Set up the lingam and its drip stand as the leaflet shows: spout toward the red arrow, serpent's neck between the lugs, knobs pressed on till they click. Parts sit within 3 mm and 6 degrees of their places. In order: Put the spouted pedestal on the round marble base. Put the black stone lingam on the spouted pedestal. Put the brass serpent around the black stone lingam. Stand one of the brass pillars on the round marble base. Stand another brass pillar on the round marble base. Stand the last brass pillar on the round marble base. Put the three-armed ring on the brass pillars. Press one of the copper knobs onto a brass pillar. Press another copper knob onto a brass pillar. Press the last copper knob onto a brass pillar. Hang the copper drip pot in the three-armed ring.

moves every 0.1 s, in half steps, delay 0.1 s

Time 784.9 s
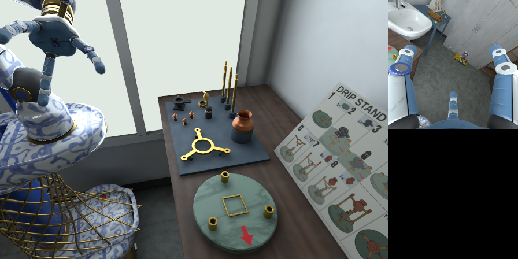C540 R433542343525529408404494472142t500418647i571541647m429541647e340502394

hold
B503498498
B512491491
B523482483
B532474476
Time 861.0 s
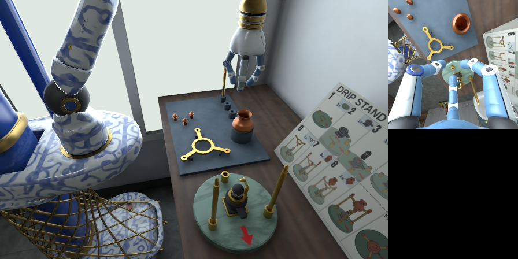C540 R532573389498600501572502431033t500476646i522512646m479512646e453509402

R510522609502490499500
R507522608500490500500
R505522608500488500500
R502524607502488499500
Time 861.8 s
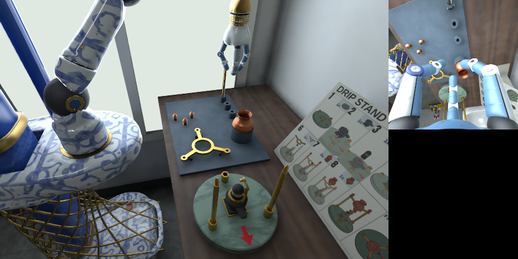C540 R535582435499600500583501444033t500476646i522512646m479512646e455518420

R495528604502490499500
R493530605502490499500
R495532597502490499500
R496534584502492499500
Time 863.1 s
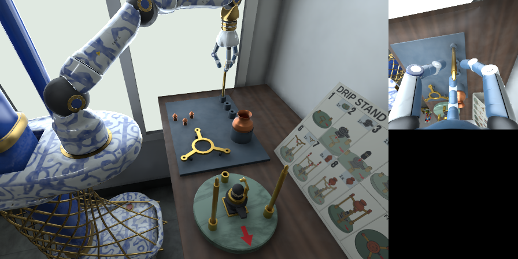C540 R534595469499600500588500453033t500476646i522512646m479512646e461534434

R502534499t500511496i486492494m513492494
R500540500t500504500i497498500m503499500
R500536500i500500502m501500502
R500526500t500501500i498499500m501500500
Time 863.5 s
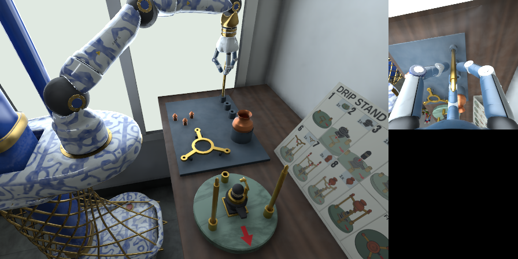C540 R534602469499600500588501453015t500484644i513507644m487507643e460536436

R499512498t500509496i488493494m512493494
Rt500501500i499499500m501499500
Rt500502500i497498499m503498499
Rt500498501i501501501m499501501
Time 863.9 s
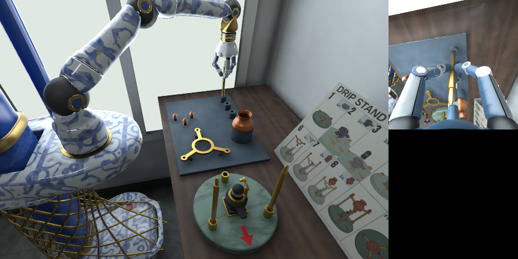C540 R534605468499600500588500453009t500486644i510506644m489506643e460536436

Rt500509496i488493493m511494494
Rt500517490i478488484m521488485
R500500500t500520488i476486481m524486482
Rm522487483
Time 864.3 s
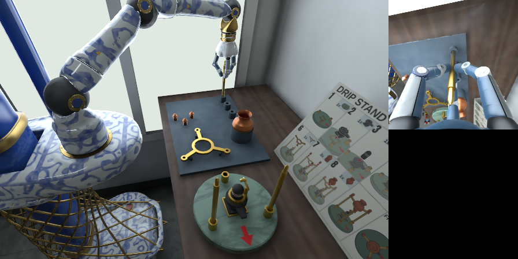C540 R534605468500600500588500453006t500487644i508505643m491505643e460536436

Rt500518489i478487483
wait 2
R500480500
R501460497
R501440487
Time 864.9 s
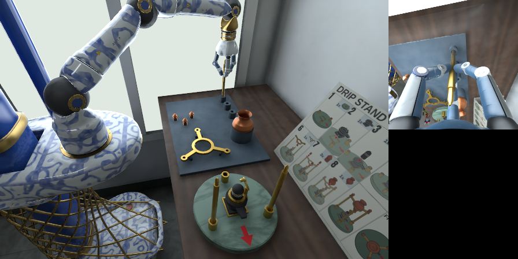C540 R534603469500600500588500453006t500487644i508505643m491505643e460536436

R499428474500502500500
R498436443500504500500
R497452413500506500500
R495466395500506500500
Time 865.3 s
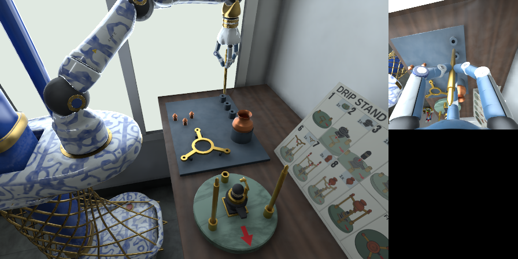C540 R534590460500600500587500451006t500487644i508505643m491505643e459530432

R495472392499506503500
R496478390499506503500
R498482389498508501500e484466462
R497484387498508501500e486470464
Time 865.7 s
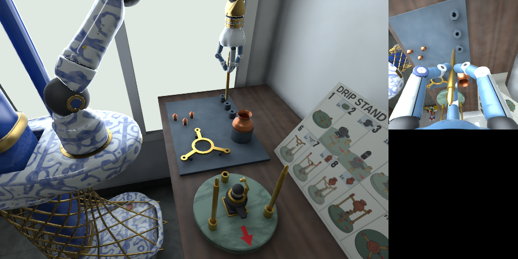C540 R532585434499600501584501446006t500487644i508505643m491505643e453516420

R498484389500508500500e491472461
R498488389500506500500
R495490388498506501500
R498492389498508501500
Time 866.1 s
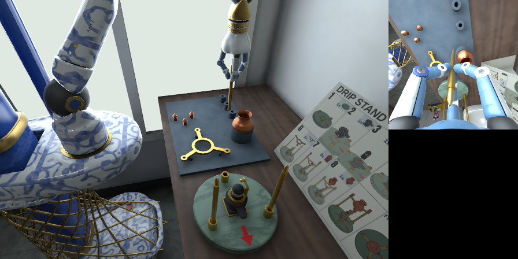C540 R531583414499600502582502443006t500487644i508505643m491505643e451512414

R498496389499508503500
R498498389501508502500
R495500388500508500500
R495502388498508501500
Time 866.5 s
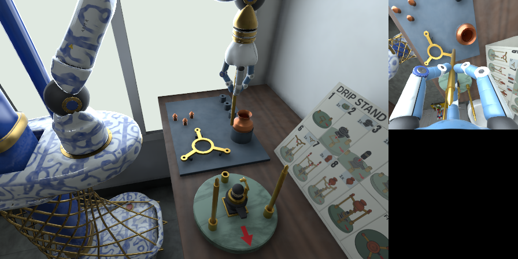C540 R530582390499600503579503438006t500487644i508505643m491505643e452509405

R496504390498506501500e519504471
R496506390500506500500e523508470
R494508391500506500500
R494512401500506500500
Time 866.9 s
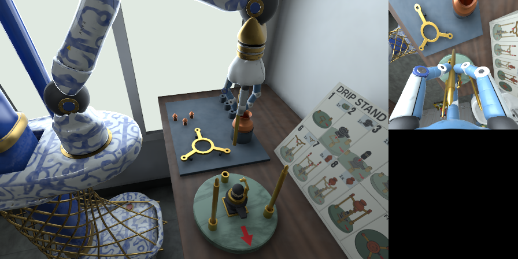C540 R529583367498600503575503434006t500487644i508505643m491505643e455509398

R493514418498504501500
R493516442498504501500
R492516467
R494514484
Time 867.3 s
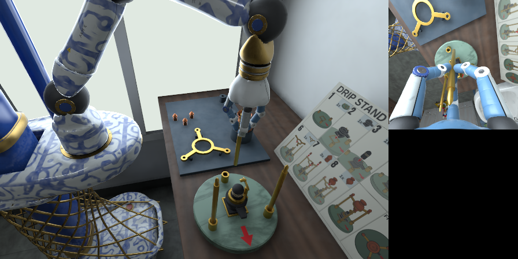C540 R527587352498600503573504432006t500487644i508505643m491505643e459511392

R496508498
R498504501
R498502501
hold
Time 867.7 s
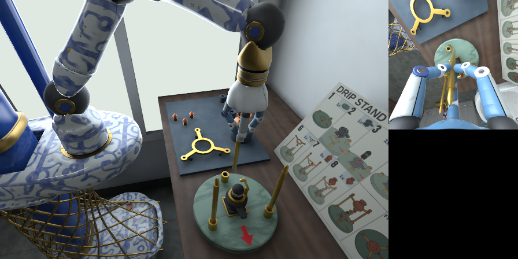C540 R526588351498600503573504432006t500487644i508505643m491505643e460511391

hold
hold
Ri479487483m521486483
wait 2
R489504502
R479510502501500502500
